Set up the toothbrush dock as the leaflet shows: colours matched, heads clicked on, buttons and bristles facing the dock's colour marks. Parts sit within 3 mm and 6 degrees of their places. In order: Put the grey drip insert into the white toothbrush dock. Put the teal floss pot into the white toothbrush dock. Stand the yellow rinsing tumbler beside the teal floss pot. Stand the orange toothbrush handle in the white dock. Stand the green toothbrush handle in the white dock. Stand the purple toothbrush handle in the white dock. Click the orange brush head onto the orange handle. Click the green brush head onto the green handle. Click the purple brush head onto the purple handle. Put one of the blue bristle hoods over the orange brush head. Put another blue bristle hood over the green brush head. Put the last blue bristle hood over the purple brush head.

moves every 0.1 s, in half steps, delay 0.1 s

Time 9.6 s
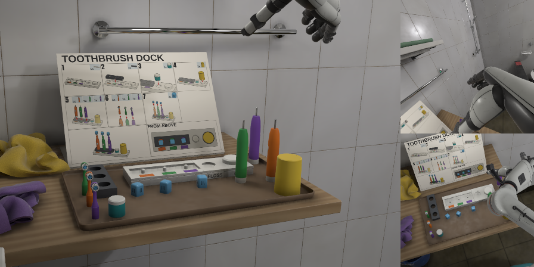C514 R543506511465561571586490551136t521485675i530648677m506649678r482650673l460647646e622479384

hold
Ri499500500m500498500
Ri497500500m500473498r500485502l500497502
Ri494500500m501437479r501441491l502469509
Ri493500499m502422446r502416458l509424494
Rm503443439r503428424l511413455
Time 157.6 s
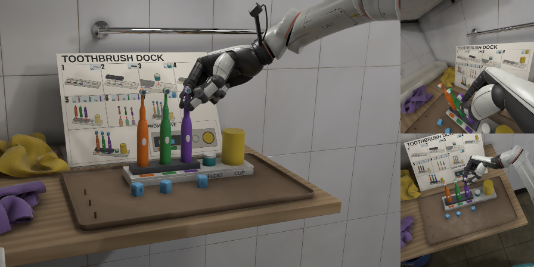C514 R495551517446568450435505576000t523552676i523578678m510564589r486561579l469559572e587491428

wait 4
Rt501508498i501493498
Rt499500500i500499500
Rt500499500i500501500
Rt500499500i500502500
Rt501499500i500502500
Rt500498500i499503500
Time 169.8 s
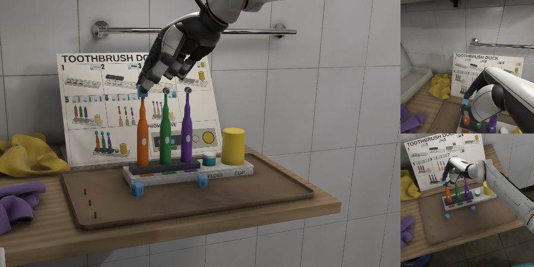C514 R471539505447582481468501595006t521547677i522586679m509562599r486558588l470556579e590488410

R503502499
R503500499
hold
hold
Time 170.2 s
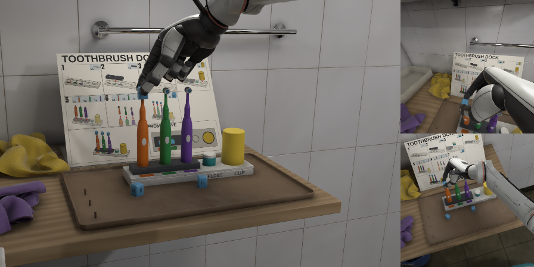C514 R471540505447582481468501595006t521547677i522586679m509562599r486558588l470556579e590488410

hold
R503498499
hold
R503500499
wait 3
Rt500502500i500498500
Rt499500500i500499500
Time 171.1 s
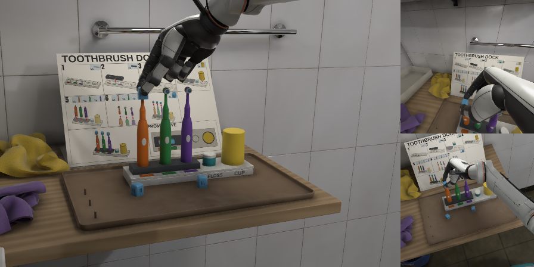C514 R471540505447582481468501595006t521547677i522586679m509562599r486558588l470556579e590488410

Rt500499500i500501500
Rt500498500i500502500
Rt500498500i499503500
Rt500497500i499503500
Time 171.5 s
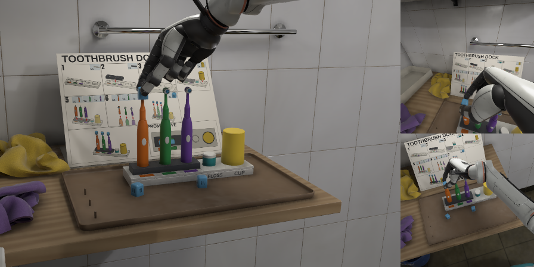C514 R471540505447582481468501595008t521546677i522587679m509562599r486558588l470556579e590488410

Rt500492500i499508500m500500502r500499502l500500502
Rt500491500i499509500m500500503r500500503
Rl500500502
Ri500503499m499500503r500500503l500500502
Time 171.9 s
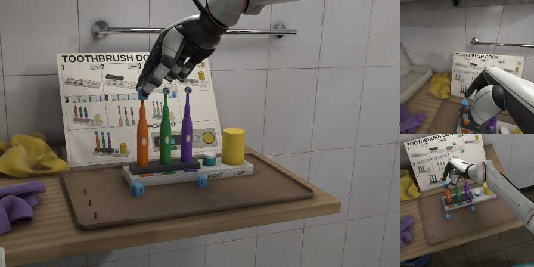C514 R471540505447582481468501595022t521536677i521596679m509563602r486558591l469556581e590488410

Rl500500502
Rm500499502
Rr500499501l501499502
hold
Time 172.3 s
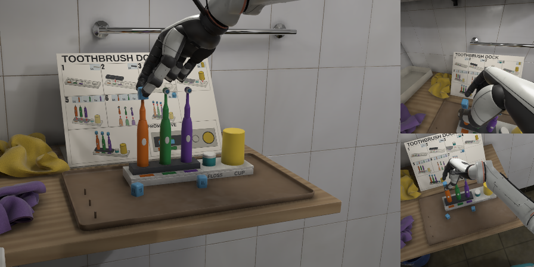C514 R471540505447582481468501595023t521536677i522596678m509562605r486558593l469556583e590488410

Rm500500501
hold
hold
hold
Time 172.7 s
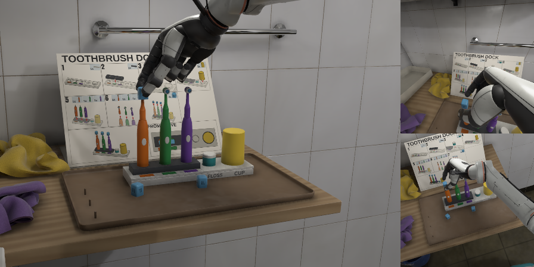C514 R471540505447582481468501595023t521536677i521597678m509562606r486557594l470555585e590488410

R502488497500504500500
R500474493500510500500
R496468485499518502500
R493470478499528502500
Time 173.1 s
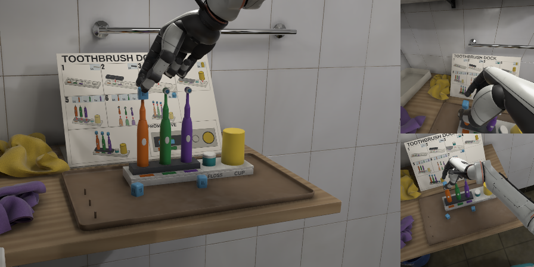C514 R470536504445582485475501597023t521536677i521597678m509562606r486557594l470555585e591487408

R490474472501534503500
R488478471501536503500
R488482471501536503500
R487484472501536503500
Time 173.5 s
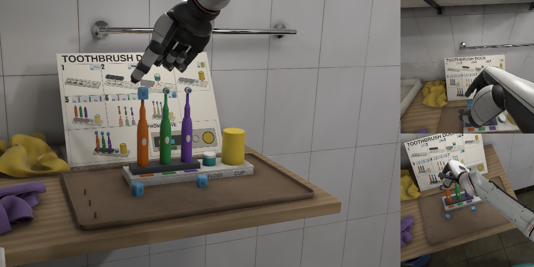C514 R468531499441581501502501600023t521536677i521597678m509562606r486557594l470555585e594487405

R489486473501536503500
R488492471501536503500
R489498469501534503500
R491506470501534503500
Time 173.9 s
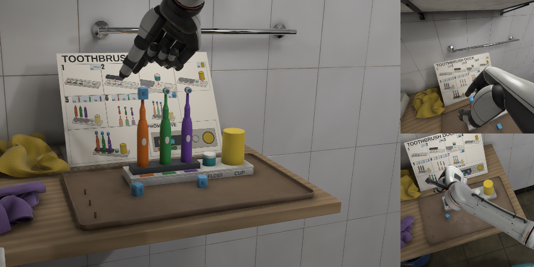C514 R465529494441579516526500597023t521535677i521597678m509562606r486557594l470555585e592487405

R493516474501536503500
R497524476501536503500
R500530478502536501500
R502536482502536501500
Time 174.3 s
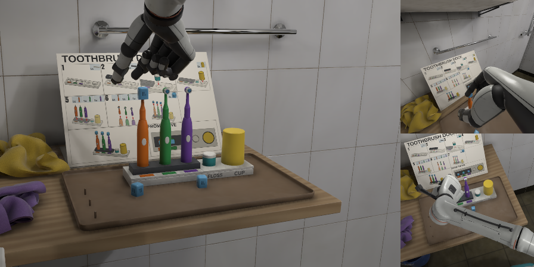C514 R464532489445577533551500586023t521535677i521597678m509562606r486557594l470555585e586488406

R504550483502530501500
R511570483502522501500
R517588482500514500500
R519598482
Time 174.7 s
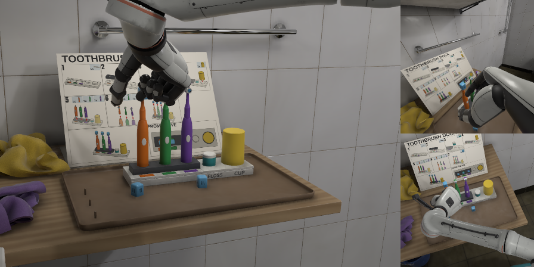C514 R466545486452576545567499574023t521535677i521597678m509562606r486557594l470555585e579489407

R521602483
R523598484
R521590483
R517574485
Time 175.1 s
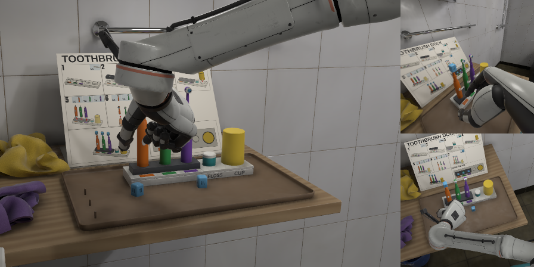C514 R471567482453575545568499573023t521535677i521597678m509562606r486557594l470555585e578489407

R515560488
R512542493
R508524496
R504508498
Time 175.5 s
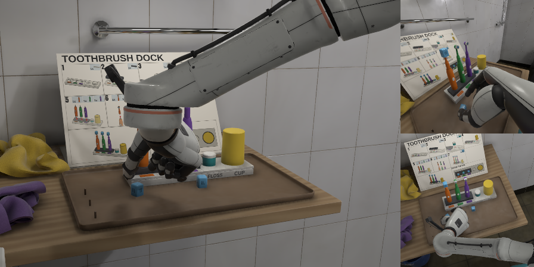C514 R473579480453576545568499573023t521535677i521597678m509562606r486557594l470555585e576489407

hold
hold
hold
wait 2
R496518507
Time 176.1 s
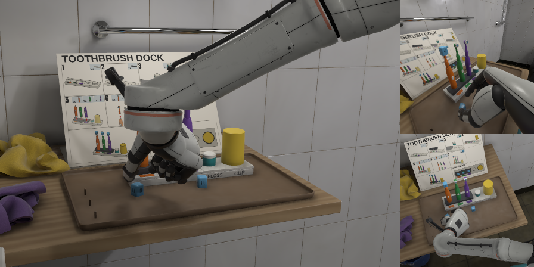C514 R473580480453576545568499573023t521535677i521597678m509562606r486557594l470555585e576490407

R489536512
R489538512
R492526509
R498514503
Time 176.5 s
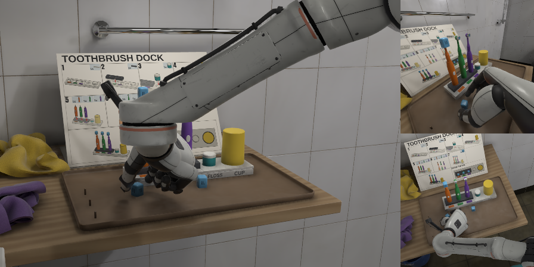C514 R471586482453576545568499573023t521535677i521597678m509562606r486557594l470555585e571491408

R502502501
hold
hold
Rt501504500i500498500
Rt501506500i500496500
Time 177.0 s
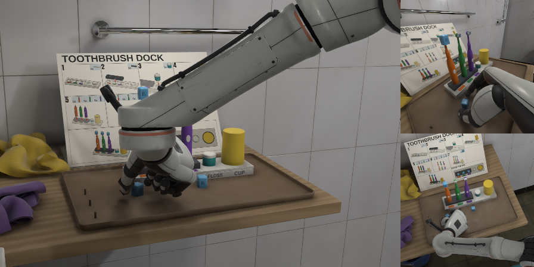C514 R471588482453576545568499573023t521536677i521597678m509562606r486557594l470555585e570491408

Rt500506500i500496500
Rt500505500i500496500
Rt500505500i500496500
Rt500505500i500496500
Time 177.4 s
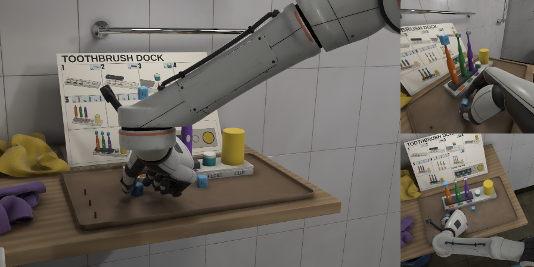C514 R471588482453576545568499573012t522543677i522592678m509562606r486557594l470555585e570491408

Rt500505500i500495500
Rt499505500i500495500
Rt499505500i500495500
Rt500501500i500499500
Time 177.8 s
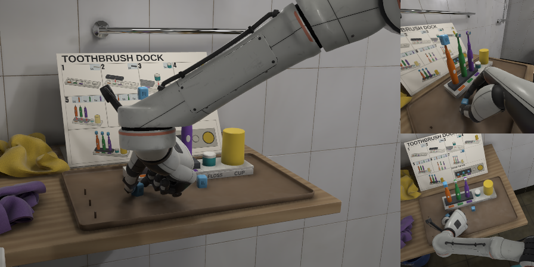C514 R470588482453576545568499573006t521548677i522588678m509562606r486557594l470555585e570491408

Rt501504498i501496498m500500498r499500499l500500499
Rt501508497i501492497m500499495r500500496l501500496
Rt501509497
Rm500500495r500500496l501501496
